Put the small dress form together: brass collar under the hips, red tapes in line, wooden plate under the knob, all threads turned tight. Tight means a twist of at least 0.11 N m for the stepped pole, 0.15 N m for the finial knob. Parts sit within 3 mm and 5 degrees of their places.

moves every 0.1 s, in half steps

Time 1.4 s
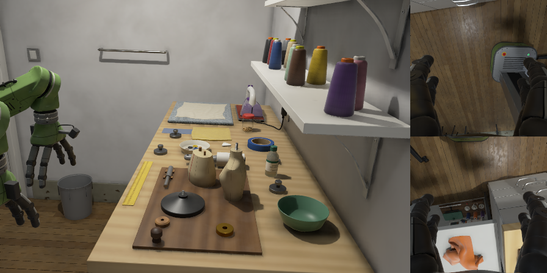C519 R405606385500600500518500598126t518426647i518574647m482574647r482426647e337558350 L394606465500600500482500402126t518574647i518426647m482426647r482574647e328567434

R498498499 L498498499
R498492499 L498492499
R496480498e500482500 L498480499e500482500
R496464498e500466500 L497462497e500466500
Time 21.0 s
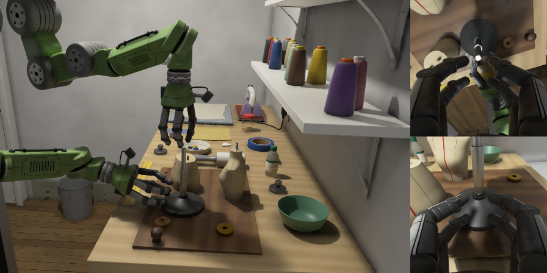C519 R476614455596529496496500400025t518479646i518521647m482521646r482479647e373566401 L485575456500600500462500408027t518522647i518478647m482478647r482522646e418529490

hold
Rm500501501
hold
hold
L499518502
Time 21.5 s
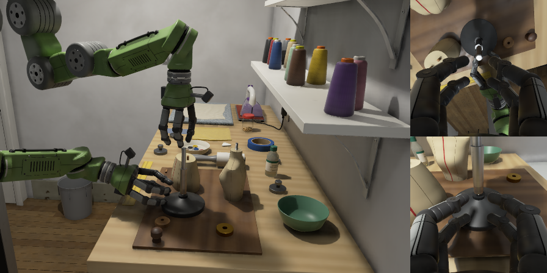C519 R476613455596529496496500400025t518479646i518521647m482521647r482479647e373566401 L485575456500600500462500408027t518522647i518478647m482478647r482522646e418529490

L499536502
L499550502
L499552502
L499556502
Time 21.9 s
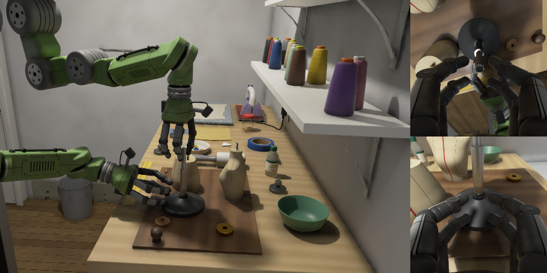C519 R476613455596529496496500400025t518479646i518521647m482521647r482479647e374566401 L485586456499600500462500408027t518522647i518478647m482478647r482522647e417534490

L499556502
L497550500
L497544500t500497500i500503500m500503500r500497500
L499526502t500495500i500505500m500505500r500495500
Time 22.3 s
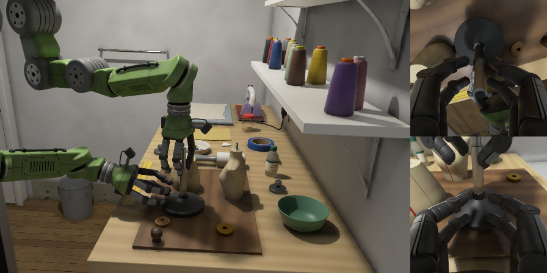C519 R476613455596529496496500400025t518479646i518521647m482521647r482479647e374566401 L485596456499600500462500408025t518520647i518479647m482479647r482521647e417540490

Rm500502501 Lt500495500i500505500m500505500
Lt500495500i500505500m500505500r500495500
Lt500495500i500505500m500505500r500495500
Lt500497499i500504499m500504499r500497499
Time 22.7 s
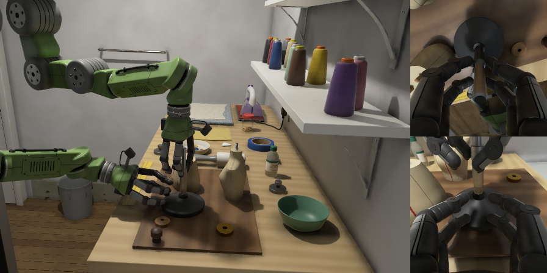C519 R476613455596529496496500400025t518479646i518521647m482521647r482479647e374566401 L485596456500600500461500408015t518516647i518485647m482486647r482515647e416541491

Lt500490495i500514494m500513494r500487494
Lt500483492i500523488m500522489r500479489
Lt500483492i500523488m500519490r500481490
Lt500482491i500524488m500515492r500485492
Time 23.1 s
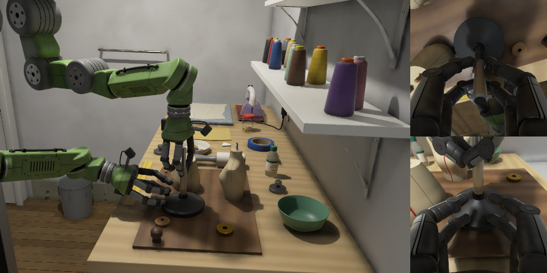C519 R476613455596529496496500400025t518479646i518521647m482521647r482479647e374566401 L485597456499600500461500408012t518515646i518486646m482495642r482506642e416541491

L499496502500508500500
Re500500500 L502496507500548500500i500524488m500515492r500485492e502516501
L507498514498590499500t500482491i500525487r500484492
L511498515498612499500m500516491
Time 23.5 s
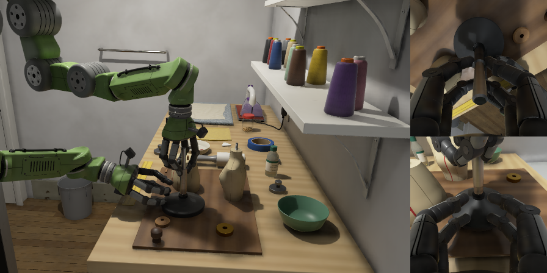C519 R476613455596529496496500400025t518479646i518521647m482521647r482479647e374566401 L486597458500600500426500433012t519514646i518486646m482495642r482506642e417544491

Rm500503500 L514496511500616500500i500526487
L516496508500618500500
L519498505498618499500
L517498501498618499500
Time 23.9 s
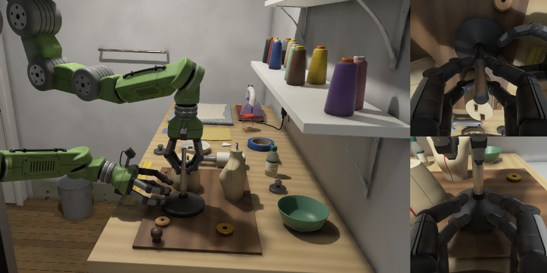C519 R476614455596529496496500400025t518479646i518521647m482521646r482479646e374566401 L489597459499600500400499502012t519515646i518487645m482495642r482506642e420546491

L515496497500616497500
Rm500502501 L515496494501616498500t500480491r500483491
Rr500500501 L513496490500616500500
L510498488500618500500
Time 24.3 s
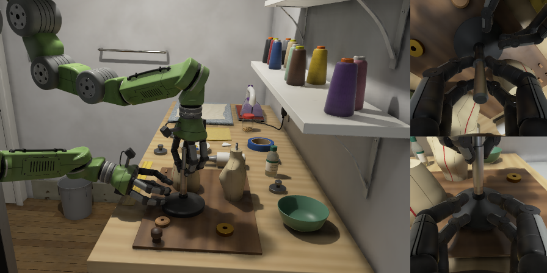C519 R476614455596529496496500400025t518479646i518521647m482521646r482479647e374566401 L493597457500600500444499583012t519515646i518487646m482495642r482505642e424548489

L509498486498616499500
L504498485498616499500t499481491i500525487r500484491
Rm500502501 L501498483500618500500
Rr500500499 L497498485500618500500t499482491i501524487m500515492r500485492
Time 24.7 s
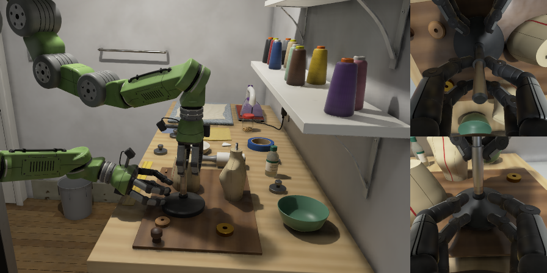C519 R476614455596529496496500400025t518479646i518521647m482522647r482479647e373566401 L493597453500600500526500597012t519514646i518486646m482495642r482505642e426549487

L494498485500618500500
L490498487500618500500
L487496487500618500500
L485496490500618500500i501527486m500516491r500484491
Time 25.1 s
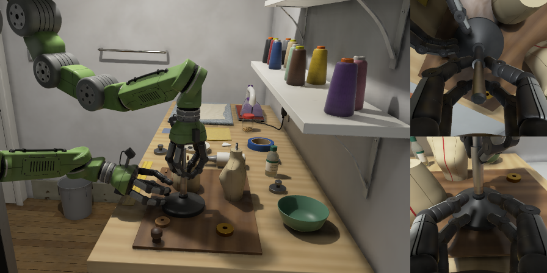C519 R476614455596529496496500400025t518479646i518521647m482522647r482479646e374566401 L491597450500600500590500544012t519514646i518486646m482495642r482505642e425552485

L482496493500616500500
L481498498500616500500
L480498502500618500500
L482496506500618500500
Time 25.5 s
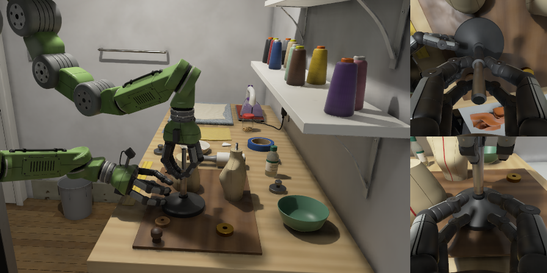C519 R476614455596529496496500400025t518479646i518521647m482521647r482479646e374566401 L487597450500600500592500462012t518514646i518486646m482495642r482505642e423556485

L484498507500612500500t500487494i501521490m500512493r500488493
L489498507500582500500t500495498i500507497m500504498r500496498
L493496505500546500500t500501500i500499500m500499500r500501500
Rm500501500 L496498502500514500500t500501500i500499500m500499500r500501500
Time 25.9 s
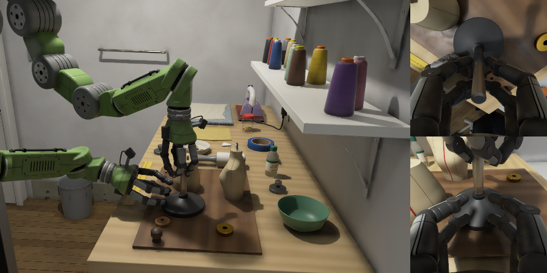C519 R476614455596529496496500400025t518479646i518521647m482522647r482479646e374566401 L485597451500600500562500422015t519515646i518484646m482493643r482507643e421558486

L498498499500488500500t500502500i500499500m500499500r500501500
L504500495500446500500t500502500i500499500m500498500r500502500
Rm500501501r500500501 L509500492500406500500t500503500i500497500m500497500r500503500
L514500493500386500500t500501500
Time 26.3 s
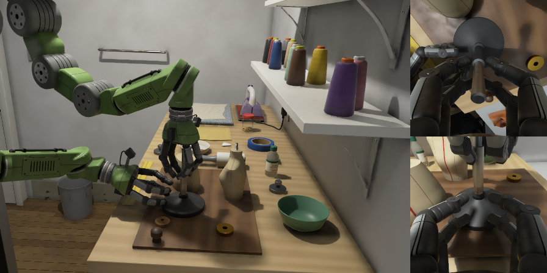C519 R476614455596529496496500400025t518479646i518521647m482522646r482479646e374566401 L487597450500600500586500449019t519517646i518482646m482491643r482509643e422556486

L517498496500382500500t500501500m500495501r500505501
Re500500500 L518498500500384500500t500501500m500493502r500507502e513484497
L517498504498384499500t500502500i500499500m500492503r500508503
L514500509500384500500m500493503r500506503
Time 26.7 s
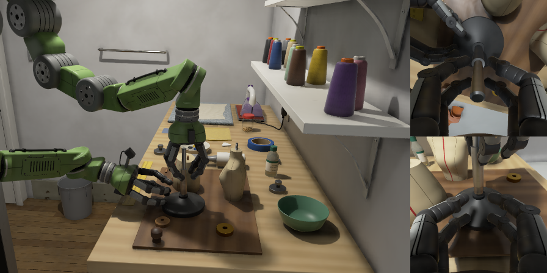C519 R476614455596529496496500400025t518479646i518521647m482521647r482479647e374566401 L491597450500600500591500542023t519519646i518480646m482483645r482517645e425552485

L514498511500384500500r500504502
Rr500499500 L511498515500384500500t500501501m500497501
L509498518500382497500r500502500
L503500518501382498500r500501500e497492510
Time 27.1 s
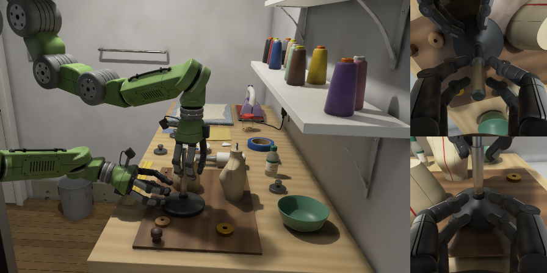C519 R476614455596529496496500400025t518479646i518521647m482521647r482479647e374566401 L493596453500600500538500592025t519521647i518480646m482480646r482520646e425548486

Rm500501500 L500500518500384500500e497494510
Re500506500 L498498519500384500500e494492511
R498504499 L493500521500384500500
L488500518500382500500
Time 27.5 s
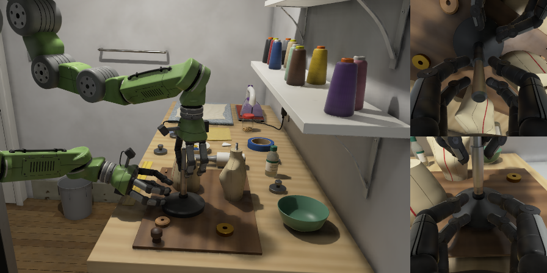C519 R476614455596529496496500400025t518479646i518521647m482521646r482479646e373566401 L493597457500600500447500585025t519521647i518480646m482480647r482520646e424546488

L486498514498384499500
L483498512500382500500
L482498509500382500500
L482498503500384500500e485492506
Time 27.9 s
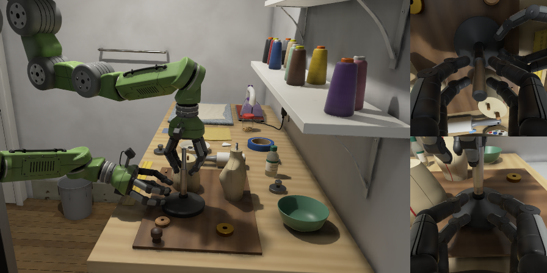C519 R476614455596529496496500400025t518479646i518521647m482521646r482479646e373566400 L490596459500600500403500526025t519521647i518480646m482480647r482520646e420543491

L480500499500384500500
Rm500500501 L480500496500384500500
L481500495500384500500
L485498490500384500500
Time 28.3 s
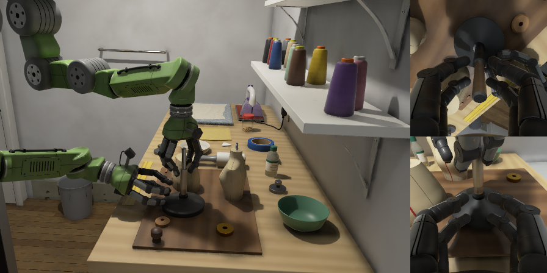C519 R476614455596529496496500400025t518479646i518521647m482521647r482479647e373566401 L486597458500600500423500436025t519521647i518480646m482480647r482520646e417541491

L487500487500388500500t500496499i500502500m500503500r500498500
L490500490500412500500t500494499i500504500m500505500r500496500e495488496
L495498493500444500500t500495500i500504500m500505500e497498497
L497498497498474499500t500496500i500504500m500505500r500496500
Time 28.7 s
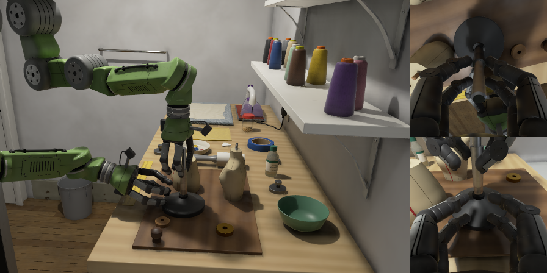C519 R476614455596529496496500400025t518479646i518521647m482521647r482479647e373566401 L485597456500600500466500406017t519516646i518483646m482484647r482517646e416538490

Rm500501500 Lt500501500i500504500m500504500r500496500
L499500502500498500500t500495498i500507498m500507498r500494498
Lt500485493i500520491m500519490r500481491
Lt500476488i500530483m500529483r500472484
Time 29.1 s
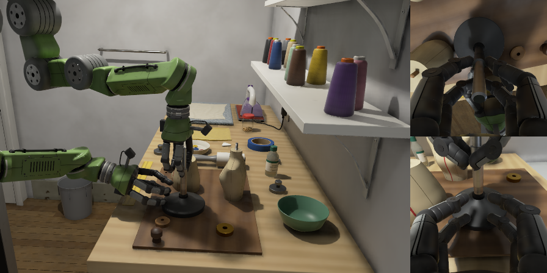C519 R476614455596529496496500400025t518479646i518521647m482521647r482479646e373566401 L485597456500600500470500404013t519515646i518486646m482493644r482508644e416538490

L499498502500508500500t500478489i500529484m500522487r500478487
L504498508500548500500t500479490i500528485m500519489r500480489
L506498515500592500500m500518490r500481490
L510498516500614500500t500480491i500527486r500482490
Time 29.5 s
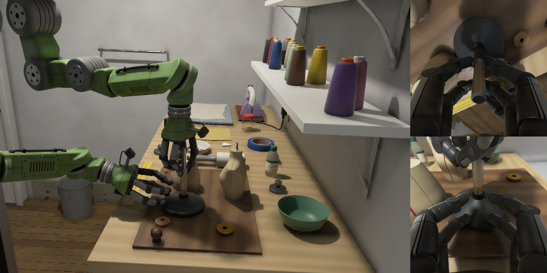C519 R476614455596529496496500400025t518479646i518521647m482521647r482479647e373566401 L485597457500600500432500426012t519514646i518486646m482496642r482506642e416539491

L514498514500618500500t500481491m500517491r500482491
L515498510500618500500i500526487r500483491
Re500498500 L518498507500618500500e517520498
Rr500500501 L519498502500618500500t500482492i500525488m500516492r500484492
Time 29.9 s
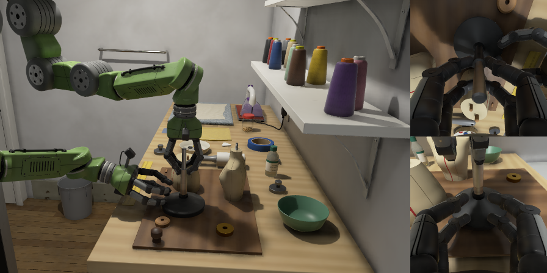C519 R476614455596529496496500400025t518479646i518521647m482521647r482479647e373566401 L489597459500600500400500503012t519514646i518486646m482495642r482506642e419543491

L517498498500620500500
L516498493500620500500i500524488r500485492
L513498490498618499500t499483492m500515492
L510498488498618499500t499483493i500523489m500514493r500486493
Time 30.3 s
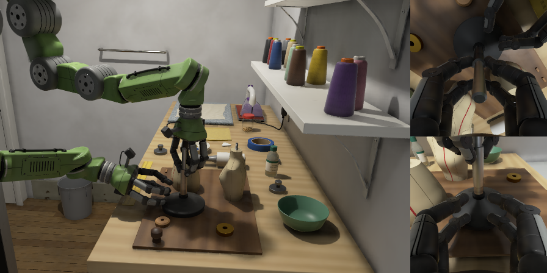C519 R476614455596529496496500400025t518479646i518521647m482522647r482479647e373566401 L492597457500600500438500578012t519514646i518486646m482495643r482506643e423545489

L509498486500618500500t499484493i500522490m500513493r500487493
L506498484500618500500r500487494
Rr500499500 L501498483500618500500i500521490m500512494r500488494
L497498482498618499500t500485493
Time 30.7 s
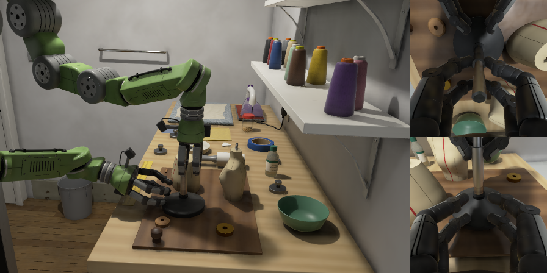C519 R476614455596529496496500400025t518479646i518521647m482522647r482479647e373566401 L493597454500600500509500600012t518514646i518486646m482495643r482506643e425547487

L493500484498618499500t500486494i500520491m500511495r500489495
L489500485500618500500
L486498489500618500500
L484498492500618500500
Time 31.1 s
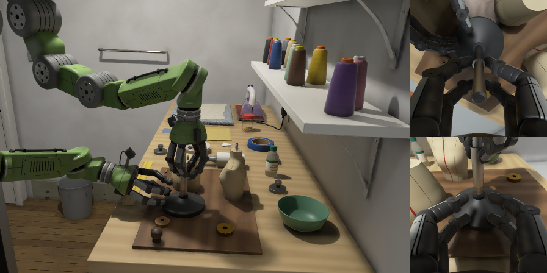C519 R476614455596529496496500400025t518479646i518521647m482521647r482479647e373566401 L491597450500600500587500549012t519514646i518486646m482495643r482506643e425550485

Rm500499500 L481500495500618500500
L481500498500618500500i500519492m500510495r500490495
L480500502500620500500t500487494
L481500508500618500500
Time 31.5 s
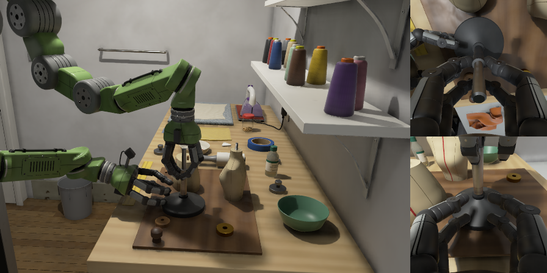C519 R476614455596529496496500400025t518479646i518521647m482521647r482479647e373566401 L487597450500600500594500466012t519514646i518486646m482495643r482506643e422554485

L482500509500612500500t500490496i500514494m500507496r500493496
L488500508500582500500t500497499i500505498m500503499r500497499
L493500505500546500500t500501500i500499500m500499500r500501500
L497500503502514501500t500501500i500499500m500499500r500501500
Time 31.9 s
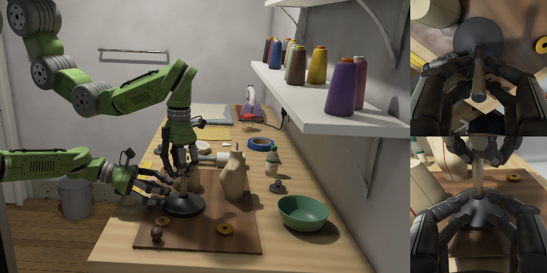C519 R476614455596529496496500400025t518479646i518521647m482521647r482479647e373566401 L486597451500600500565500424015t519515646i518484646m482494644r482508644e421557486

Rm500500499r500500499 L500500500502488501500t500502500i500499500m500498500r500502500
Rm500500499 L505500497500444500500t500502500i500498500m500498500r500502500
Rm500500499 L511498493498404499500t500505500i500495500m500493501r500506501
Rm500500501 L514498493498386499500t500503500m500490502r500508502
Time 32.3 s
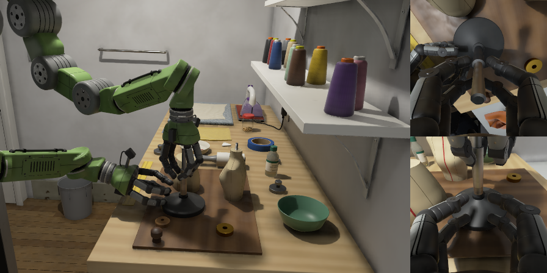C519 R476614455596529496496500400025t518479646i518521647m482521646r482478646e373566401 L487597450500600500593500463023t519519646i518481646m482489644r482512644e422555486

L517498496500382500500t500502500i500498500m500490502r500508502
Rr500500501 L517498501500382500500m500493502r500506502
L516498506500382500500m500496501r500504501
L515500510500382500500m500497501r500503501
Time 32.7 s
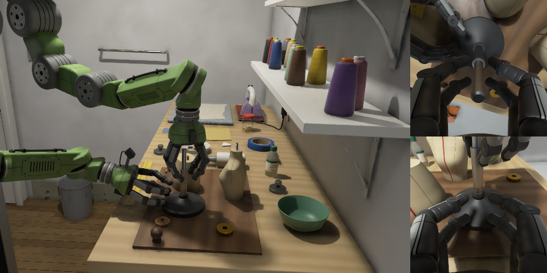C519 R476614455596529496496500400025t518479646i518521647m482521647r482478646e373566401 L491597450499600500589500546025t519520646i518479646m482481646r482519646e424549485

L513500513498382499500
L510498516498380499500
L506498518500382500500
L503500518500382500500
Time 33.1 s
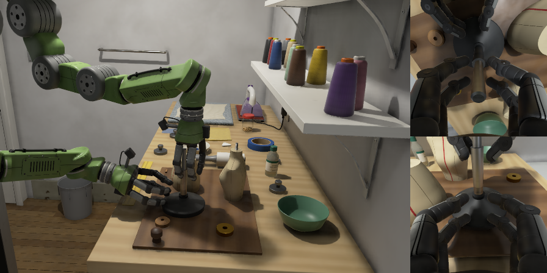C519 R476614455596529496496500400025t518479646i518521647m482521647r482479646e373566401 L493597453500600500522500598025t519520646i518479646m482480647r482520647e425545487

L500500518500382500500
L496498520500382500500
L492498519500382500500
Rr500501500 L489500517500382500500
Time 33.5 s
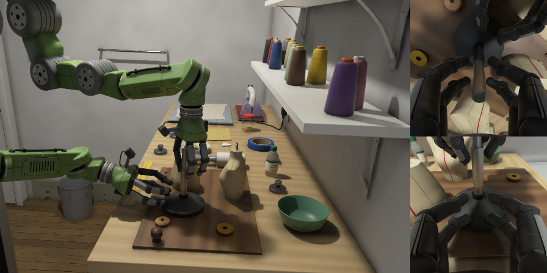C519 R476614455596529496496500400025t518479646i518521647m482521647r482479647e373566401 L493597457500600500440500580025t519520646i518479646m482480647r482520647e423542489

L486500514500382500500
L484498510500382500500
L482498506500382500500
L480500502500382500500
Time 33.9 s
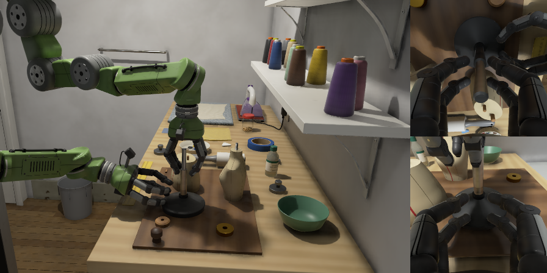C519 R476614455596529496496500400025t518479646i518521647m482521647r482479646e373566401 L489597459500600500400500506025t519520646i518479646m482480647r482520647e420538491

L480500499500382500500
L481498495500382500500
L481498492499382502500
L485498490500382500500
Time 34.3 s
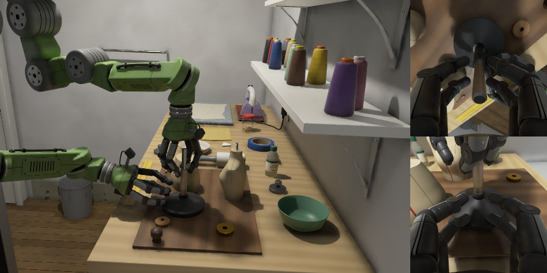C519 R476614455596529496496500400025t518479646i518521647m482521647r482479647e373566401 L486597457500600500430500429025t519520646i518479646m482480647r482520647e417534491

L487500487500386500500t500497500i500502500m500503500r500497500
L492500488500412500500t500495500i500505500m500505500r500495500
L495500493500444500500m500505500r500495500
L497498497500474500500t500495500i500505500m500505500r500495500
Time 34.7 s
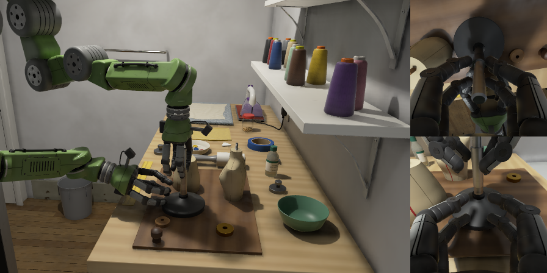C519 R476614455596529496496500400025t518479646i518521647m482521647r482479647e373566401 L484597455500600500477500403017t519516647i518483646m482483647r482516647e416532490

Lt500499500i500501500m500501500r500499500
Lt500490496i500514494m500514494r500486494
Lt500481491i500526487m500525487r500475487
Re500498500 L500500503500508500500t500480490i500528485m500525486r500475486e502510501
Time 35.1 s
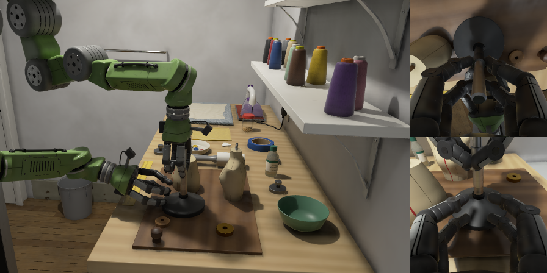C519 R476614455596529496496500400025t518479646i518521647m482521647r482479647e373566401 L484597455500600500479500402012t519514646i518486646m482495642r482505642e416532490

Re500496500 L504498508500548500500i500527487m500518491r500482491e502522504
Rr500500501 L506498515500592500500t500482492i500525488m500516492r500484492
L510498516500614500500
L514498514500618500500t499483492i500524489m500515492r500485492
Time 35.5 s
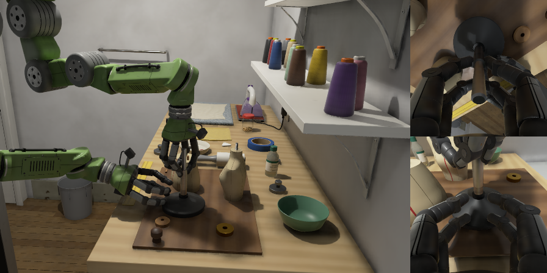C519 R476614455596529496496500400025t518479646i518521647m482521647r482479647e374565401 L486597457500600500432500427012t519514646i518486646m482495643r482505643e417536491

L517498511500620500500t499484493i500522490m500514493r500486493
L516498508498618499500i500521491m500513494r500487494
L517498504498618499500t500484493m500512494r500488494
Rm500499499 L518500500500618500500t500485493i500520491
